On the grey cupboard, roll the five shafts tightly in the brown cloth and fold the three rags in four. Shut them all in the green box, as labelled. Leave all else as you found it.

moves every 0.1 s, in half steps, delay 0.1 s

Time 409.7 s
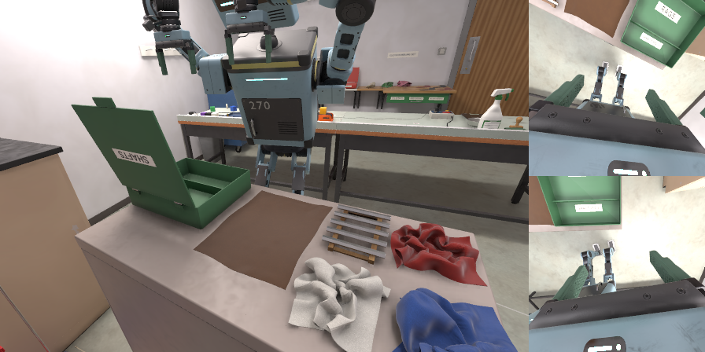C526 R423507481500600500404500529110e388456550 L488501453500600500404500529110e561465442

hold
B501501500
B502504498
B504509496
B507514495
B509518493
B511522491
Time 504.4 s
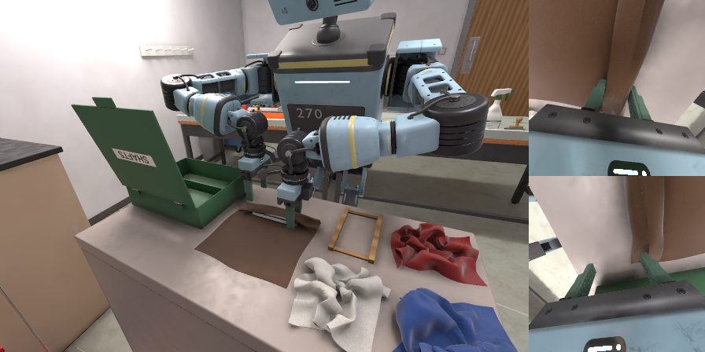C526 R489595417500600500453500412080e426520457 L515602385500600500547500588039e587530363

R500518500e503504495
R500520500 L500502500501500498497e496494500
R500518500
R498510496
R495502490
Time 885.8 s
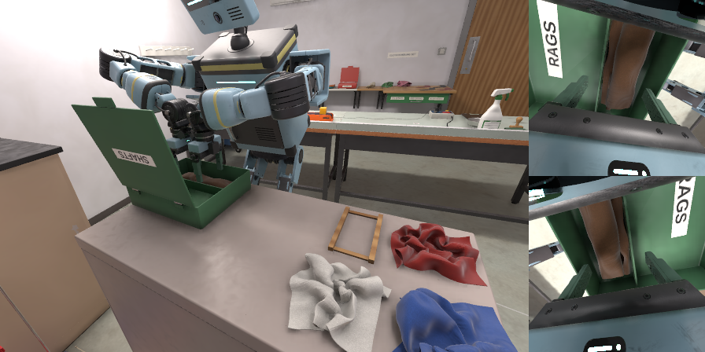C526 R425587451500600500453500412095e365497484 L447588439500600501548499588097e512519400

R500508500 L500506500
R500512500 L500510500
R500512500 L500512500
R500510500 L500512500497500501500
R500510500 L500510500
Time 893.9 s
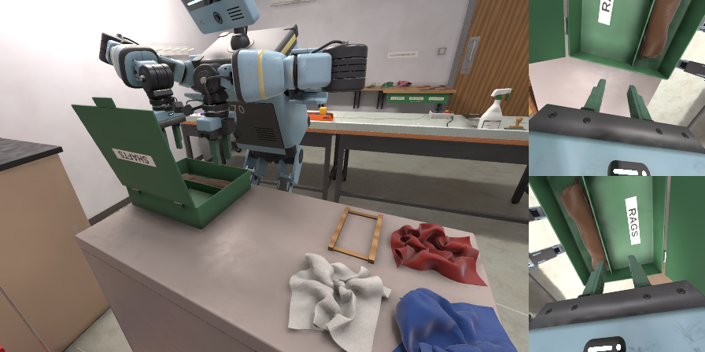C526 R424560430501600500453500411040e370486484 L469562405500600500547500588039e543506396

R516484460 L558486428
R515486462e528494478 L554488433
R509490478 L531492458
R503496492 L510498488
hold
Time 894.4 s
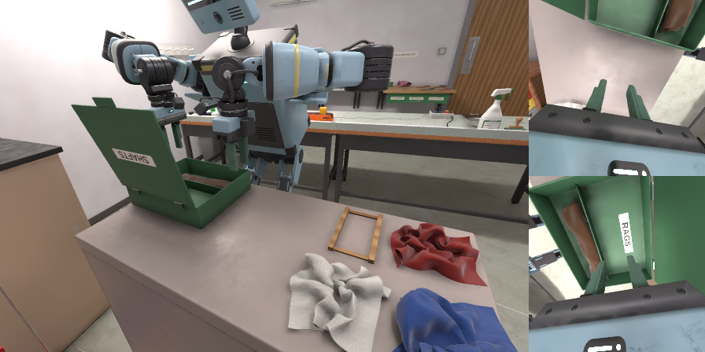C526 R427557422500600500453501411036e377485478 L481559389499600501547500588036e557507398

hold
hold
hold
B500501500
B500503500
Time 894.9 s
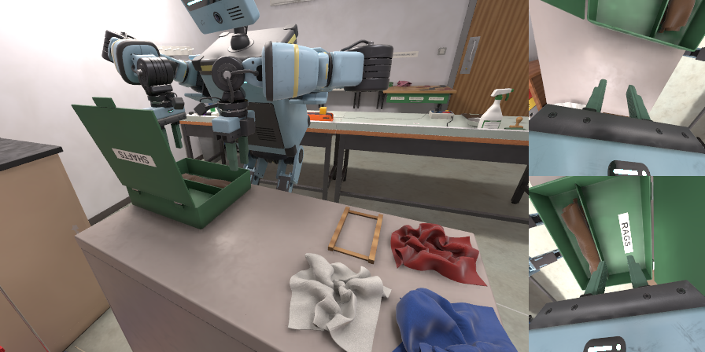C526 R427557422501600500454500411036e377485478 L481560389500600500547500589036e557507398

B500506500
L501500498 B500510500
B500514500
B500517500
B500519500
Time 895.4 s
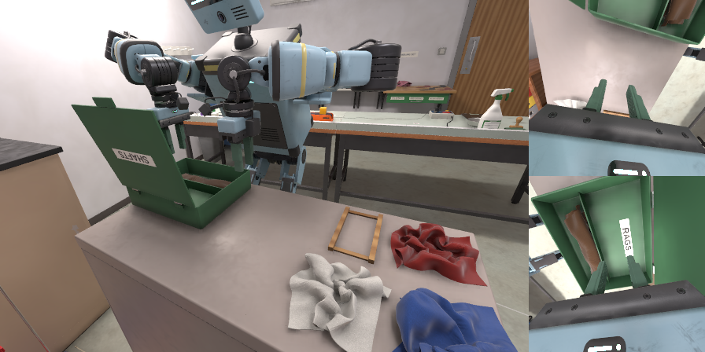C526 R433557419501600500454500411036e383485475 L486559386500600500547500589036e563507395

B500522499
B500525499
B500527500
B500530500
B500532500
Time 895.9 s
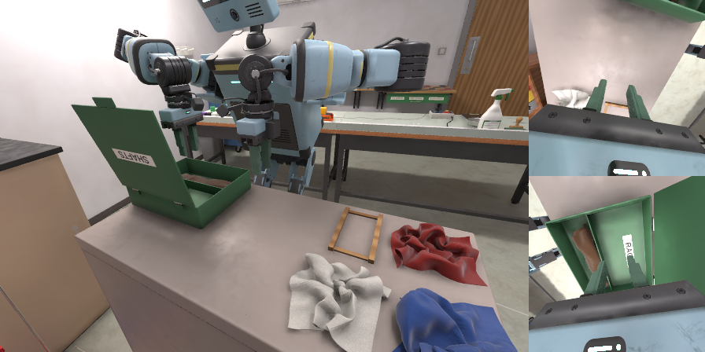C526 R445557412501600500453500412036e395485468 L499559380500600500547500588036e575507389

B500533499
B500535499
B500536500
B500537500
B500538500
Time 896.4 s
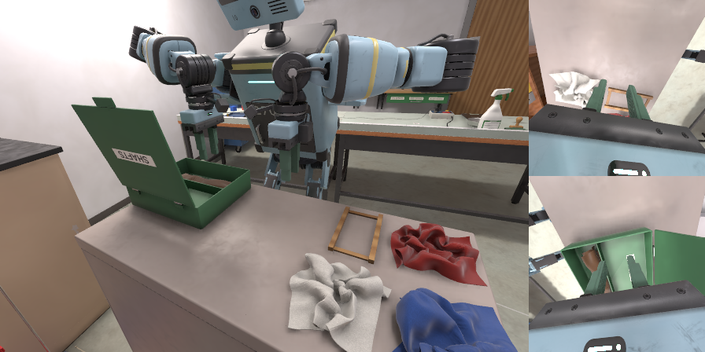C526 R460557404501600500453500412036e409485461 L514559372500600500547500588036e588507381

B500539499
B500539499
B500538500
B500537500
B500537499
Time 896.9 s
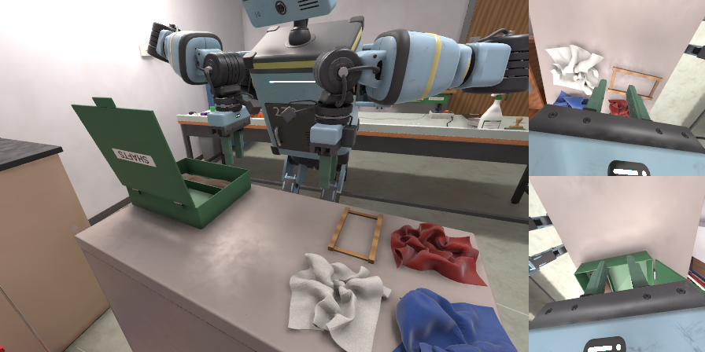C526 R481557393500600500453500412036e431485450 L534560361500600500547500588036e611507369

B500536499
B500534500
B500533500
B500531500
B500529500
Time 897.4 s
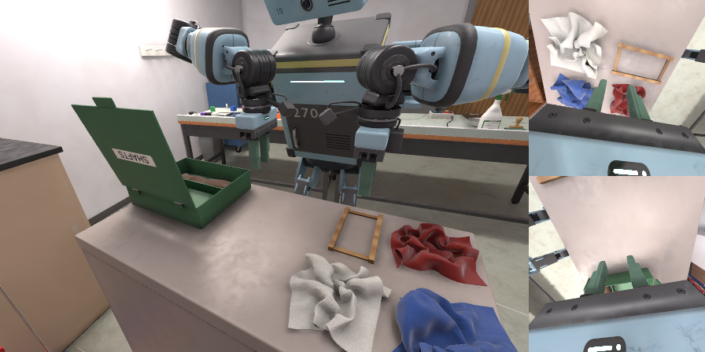C526 R497557385500600500453500412036e447485441 L551559352500600500547500588036e627507360

B500526500
B500523499
B500521499
B500518500
B500515500
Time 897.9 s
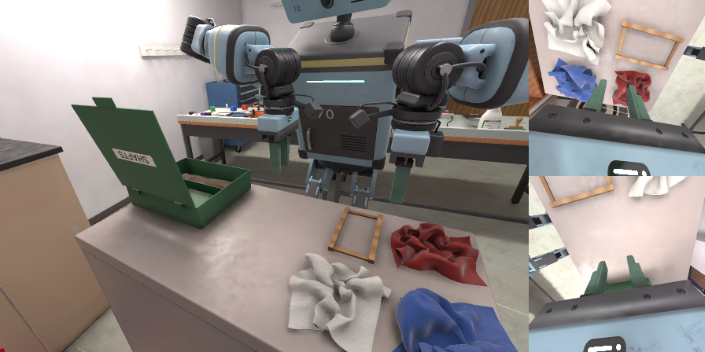C526 R508557379500600500453500412036e458485435 L562560346500600500547500588036e638507354

B500512500
B500508500
B500505500
hold
hold
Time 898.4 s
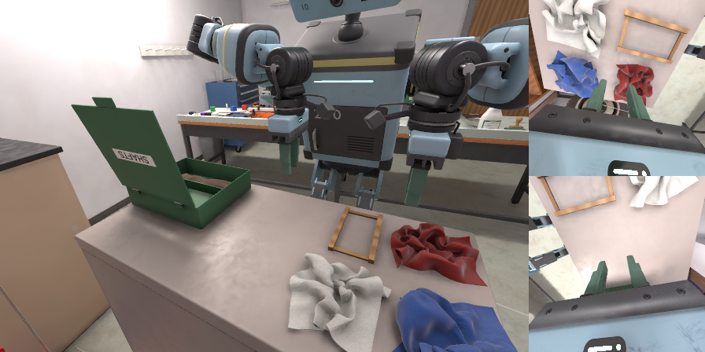C526 R512557377500600500453500412036e462485433 L565560344500600500547500588036e642507352

R500504496500500500509 L497502498500500500508
R507520478497500501500 L489518488497500501500
R514538459496500502509 L477534476496500502517
R517546447495500504500 L472542473496500502500
R517548447493500503509 L472544470493500503525
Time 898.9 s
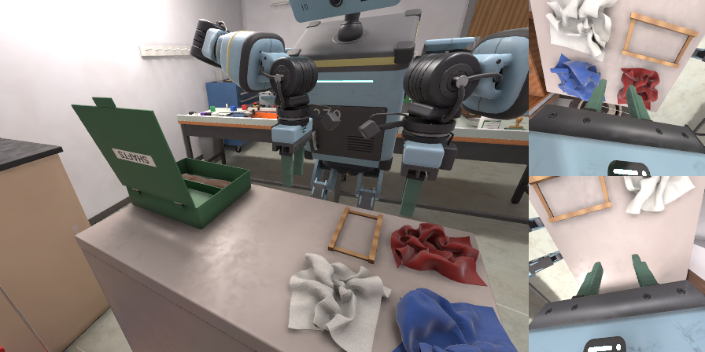C526 R514564369499600498453498412052e467490428 L561566340499600498547502588043e638509351

R518546450493500503500 L470542472493500503500
R518546450493500503508e541528465 L472540473493500503513
R519546448493500503500 L472540473
R517542451 L474538474496500502500e473512497
R509524470496502502500 L482524484496502502500
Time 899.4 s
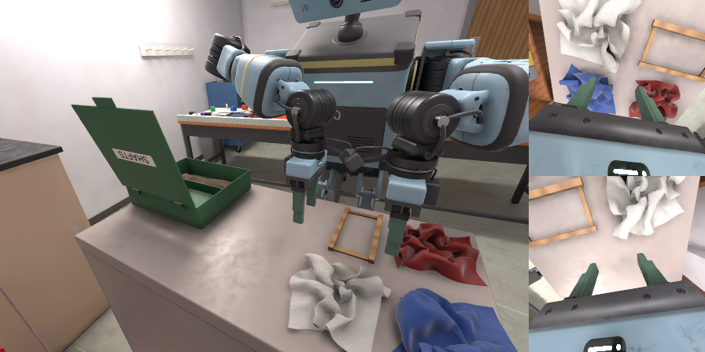C526 R519576355497600493453493412069e478499419 L553577332497600493547507588070e630515350

R501508491
hold
hold
R505514496503500499490 L502514497503498499488
R509528489504498498479 L506528494504498498477
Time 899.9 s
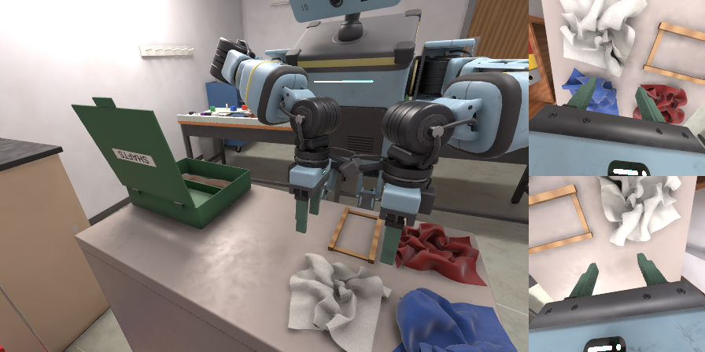C526 R519577354496600492452491413069e479500418 L553578332496600493548508587070e630515350

R512536489505498496500 L507534493504500498500
R509532489505500496489 L507532493504500498485
R508532491507500497500 L506532494506500499500
R511532490504500498490 L506532494506500499488
R512534489504500498500 L508534495504500498500
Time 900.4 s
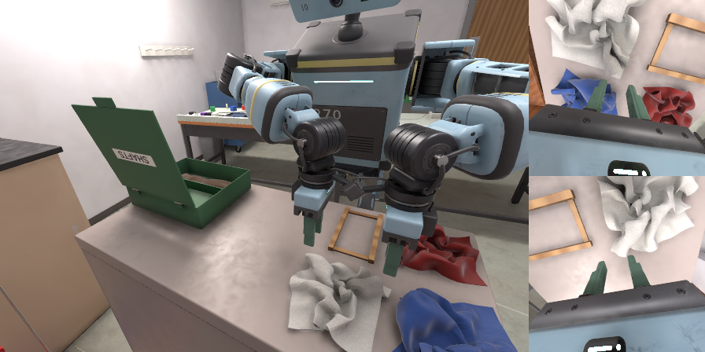C526 R522587351499600498453498412031e483508415 L554587330498600497547503588029e629519350

R509530489504500498500 L506530494504500498500
R506518494 L502518497
hold
R500500500500500500500 L500500500500500500500
hold
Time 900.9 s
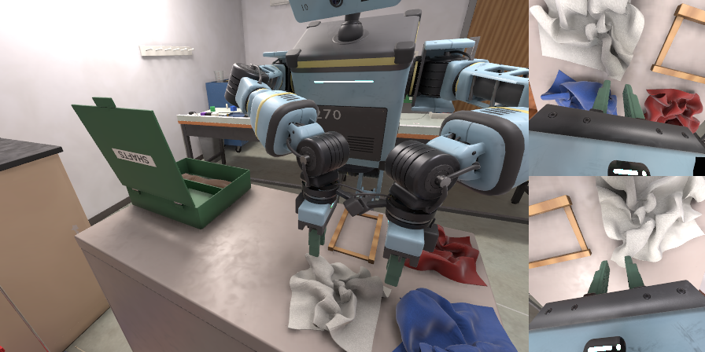C526 R524592349500600500453500412028e487514413 L555592329499600500547501588024e628522350

L500500500
R500502500 L500502500
R498514499 L498512499
R497526498e509510496 L497526498501500498500
R498530496 L497532498
R498528496 L498528496
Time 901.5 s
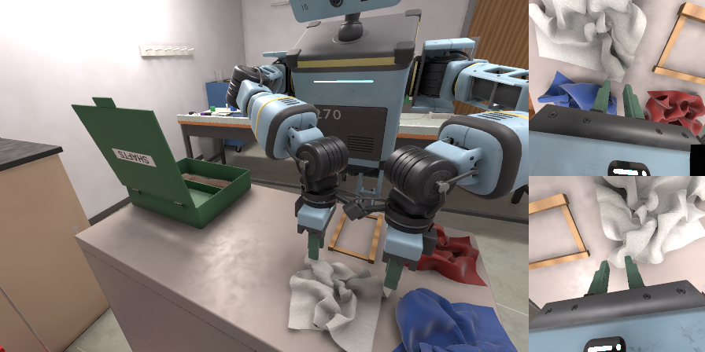C526 R523595349500600500453500412028e489516413 L555596329500600500547500588024e626525351

R498520499 L498518499
L498506499
hold
hold
hold
R500504500 L500504500
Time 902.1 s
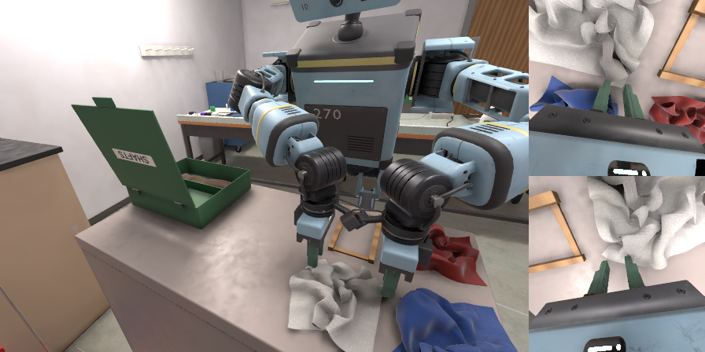C526 R523599349500600500453500412028e489518413 L555599328500600500547500588024e626526351

R502508501 L500506500
R502510501501500503500 L500510500500502500500
R500508500 L500510500
R500508500 L500510500
R500508500 L500508500
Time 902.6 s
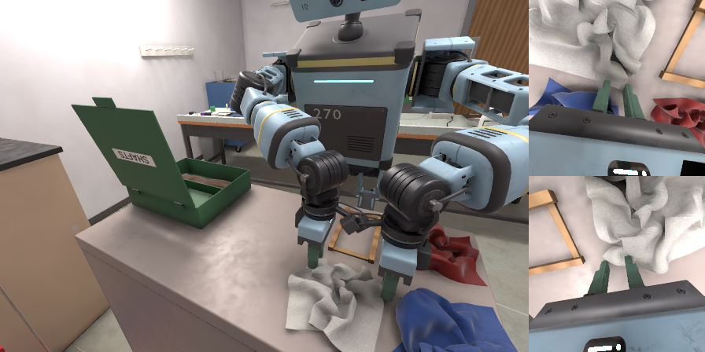C526 R523601349499600500453500412028e490519412 L555602328500600500548500588024e625527351

R502506501 L499506502
hold
R500500500 L500500500
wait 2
R500502500 L500502500
R500506500 L500506500
R500508500 L500508500
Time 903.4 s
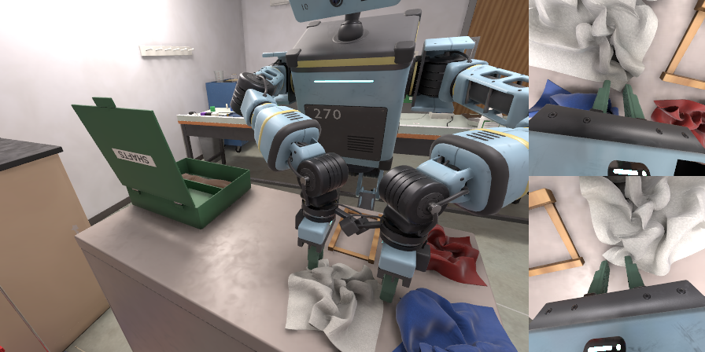C526 R524602349499600500453500412028e490520412 L555602328500600500548500588024e625528351

L500508500
R500508500 L500508500500500500500
hold
hold
R500506500501500498494 L500506500501500498496
R501506503
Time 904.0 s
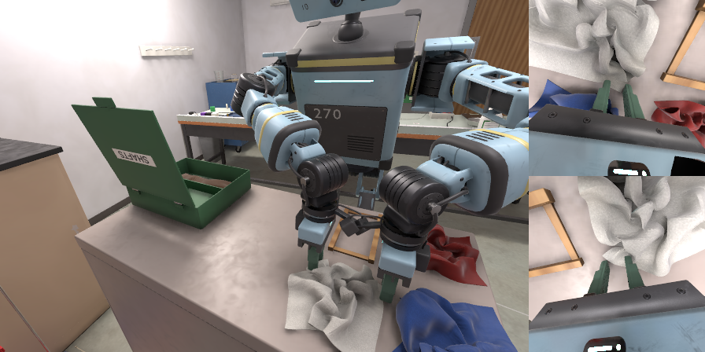C526 R524602349499600500452499412028e490520413 L555603328500600500548501588024e625528351

R501506503501500498492 L502506501500500500494
R502506504 L502506504
R502506504502500501497 L504506505501500498497
R501506506
R501506506503500499497 L502508504501500498497
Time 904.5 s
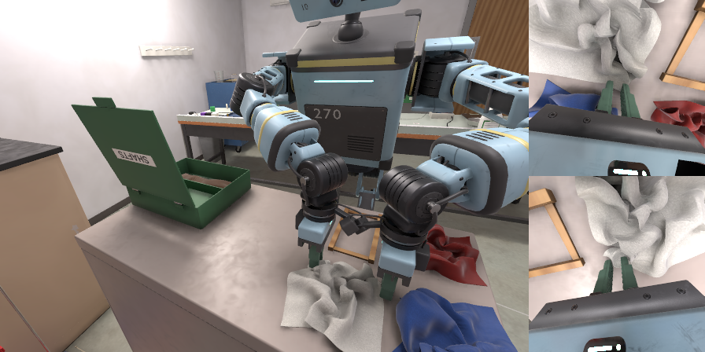C526 R524602349499600499452499412016e490520413 L555603329500600499548501588015e626528351

L502508504
R502508504501500498497 L504506505500500500497
R504506505
R503506507502500501497 L503508502
L505508503
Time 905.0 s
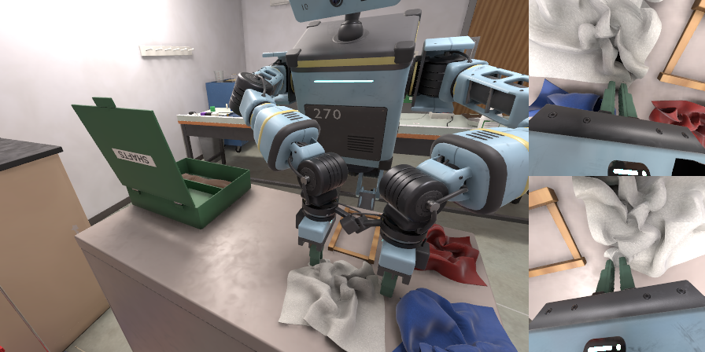C526 R524602350499600500452499412006e489519413 L555603330499600499548501588008e627528351

R502508504501500498497 L504508505
R502506504 L504508505
R502506504 L504508505501500498492
R502508504
R504508505 L503506502
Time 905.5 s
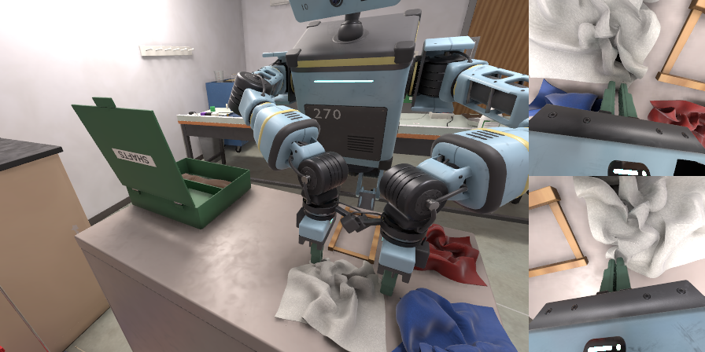C526 R524602351500600499452499412002e489519413 L555603330499600499548501588000e627528351

R502506504 L503508502
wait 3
R501508503
hold
hold
L503502502
L503496502504500498510
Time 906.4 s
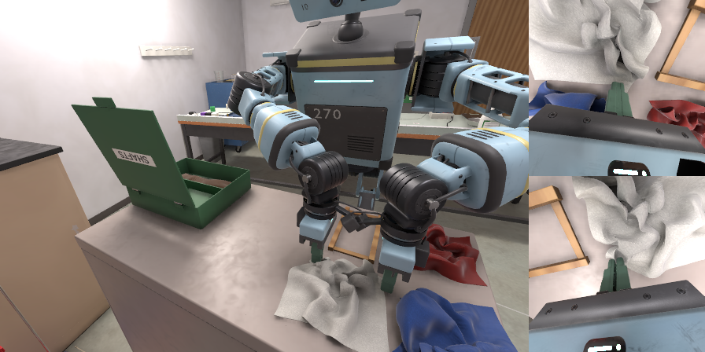C526 R525602351500600499452499412002e488519413 L556602331499600499548501588000e627528351

L503492499504500498507
L500490500501500498508
L502488501
L505486503500500500520
L507486504
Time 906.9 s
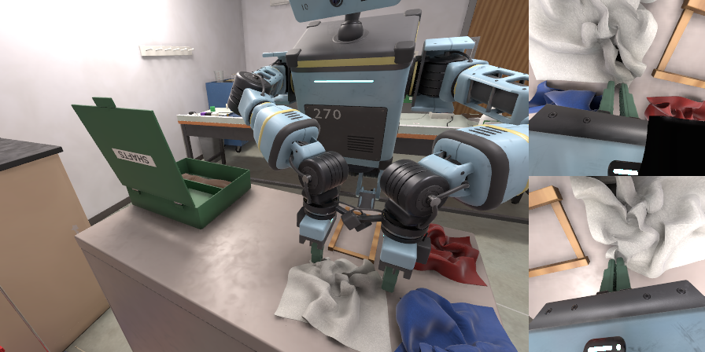C526 R525602351500600499452499412002e488519413 L556600331501600501548499588021e628526351

L504488505500500500510
L504488505
L504488505
L503492502
hold
